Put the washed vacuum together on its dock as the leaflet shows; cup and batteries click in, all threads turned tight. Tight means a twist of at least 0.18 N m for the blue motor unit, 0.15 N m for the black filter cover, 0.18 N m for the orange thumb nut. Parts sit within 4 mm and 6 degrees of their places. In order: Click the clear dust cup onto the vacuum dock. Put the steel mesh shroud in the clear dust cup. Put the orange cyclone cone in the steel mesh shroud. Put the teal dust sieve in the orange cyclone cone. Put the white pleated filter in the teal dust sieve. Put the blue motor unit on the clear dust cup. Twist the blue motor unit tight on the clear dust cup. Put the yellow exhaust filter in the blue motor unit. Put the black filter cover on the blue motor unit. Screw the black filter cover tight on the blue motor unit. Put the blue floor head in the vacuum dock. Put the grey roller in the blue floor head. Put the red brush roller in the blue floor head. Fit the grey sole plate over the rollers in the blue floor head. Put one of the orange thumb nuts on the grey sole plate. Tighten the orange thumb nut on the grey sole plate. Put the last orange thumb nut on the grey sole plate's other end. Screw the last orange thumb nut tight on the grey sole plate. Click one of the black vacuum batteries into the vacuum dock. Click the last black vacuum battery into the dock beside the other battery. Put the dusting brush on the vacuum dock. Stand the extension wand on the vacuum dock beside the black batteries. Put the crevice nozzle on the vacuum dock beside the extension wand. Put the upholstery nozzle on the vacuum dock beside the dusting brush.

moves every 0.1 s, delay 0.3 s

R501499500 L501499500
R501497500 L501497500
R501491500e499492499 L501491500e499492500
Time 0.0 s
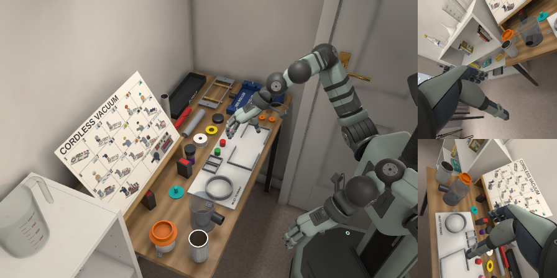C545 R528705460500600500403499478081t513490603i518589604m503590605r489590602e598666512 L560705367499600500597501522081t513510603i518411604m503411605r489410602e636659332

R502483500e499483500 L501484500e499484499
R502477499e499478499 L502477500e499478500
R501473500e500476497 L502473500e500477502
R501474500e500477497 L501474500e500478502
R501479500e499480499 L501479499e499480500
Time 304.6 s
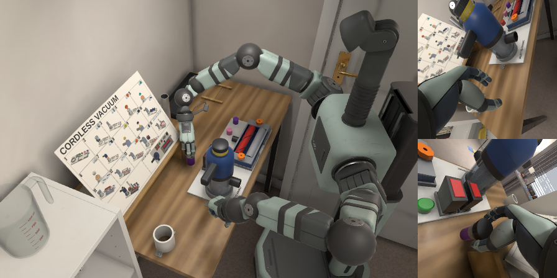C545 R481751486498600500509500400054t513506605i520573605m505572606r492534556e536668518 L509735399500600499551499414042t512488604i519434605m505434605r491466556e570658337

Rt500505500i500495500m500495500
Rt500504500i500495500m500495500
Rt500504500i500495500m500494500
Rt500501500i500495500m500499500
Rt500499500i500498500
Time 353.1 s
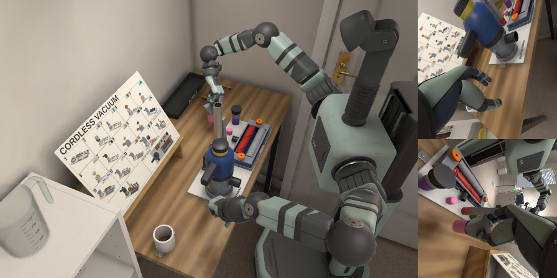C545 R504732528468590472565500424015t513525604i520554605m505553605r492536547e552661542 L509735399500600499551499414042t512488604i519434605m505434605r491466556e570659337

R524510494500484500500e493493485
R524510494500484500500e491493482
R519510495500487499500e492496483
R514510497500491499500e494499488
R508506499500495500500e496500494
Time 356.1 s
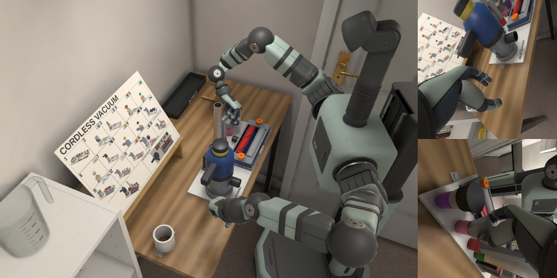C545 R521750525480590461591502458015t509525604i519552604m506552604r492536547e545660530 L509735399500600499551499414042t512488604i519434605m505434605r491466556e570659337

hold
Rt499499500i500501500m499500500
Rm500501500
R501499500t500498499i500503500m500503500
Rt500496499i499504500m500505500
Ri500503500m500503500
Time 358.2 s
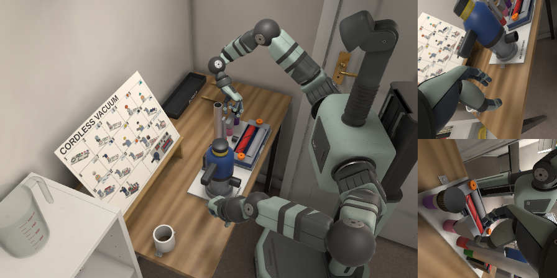C545 R523738524480590461591502458032t513517604i520562605m505562605r492534555e551653530 L509735400500600499551499414042t512488604i519434605m505434605r491466556e570659337

R538481483
R531486486500500500500
R523492490
R513496495
hold
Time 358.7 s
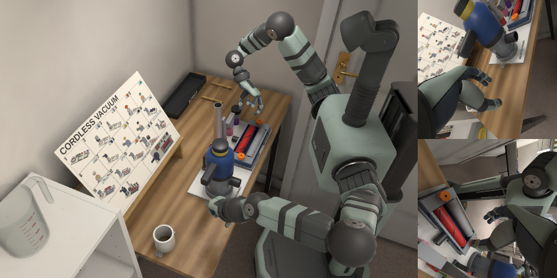C545 R540727516480590461591503458052t513507604i520571605m505571605r492534555e558639515 L509735399500600499551499414042t512488604i519434605m505434605r491466556e570659337

hold
hold
hold
R501500500
hold
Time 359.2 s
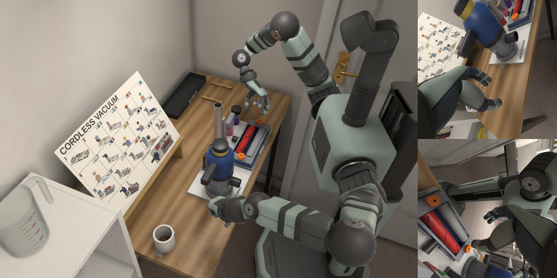C545 R544725514480590461591502458052t513507604i520571605m505572605r492534555e560636509 L509735399500600499551499414042t512488604i519434605m505434605r491466556e570659337

hold
hold
hold
hold
hold
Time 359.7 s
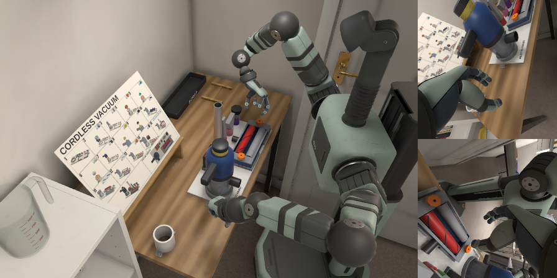C545 R544726514480590461591502458052t513507604i520571605m505572605r492534555e560636509 L509735399500600499551499414042t512488604i519434605m505434605r491466556e570659337

hold
hold
hold
hold
hold
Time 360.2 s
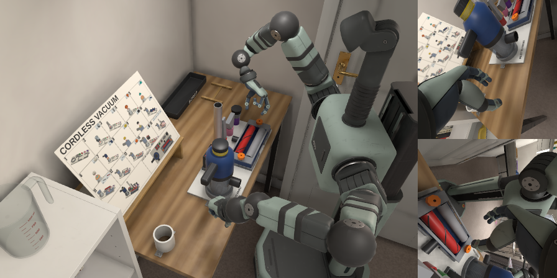C545 R544726514480590461591502458052t513507604i520571605m505572605r492534555e560636509 L509735399500600499551499414042t512488604i519434605m505434605r491466556e570659337

done
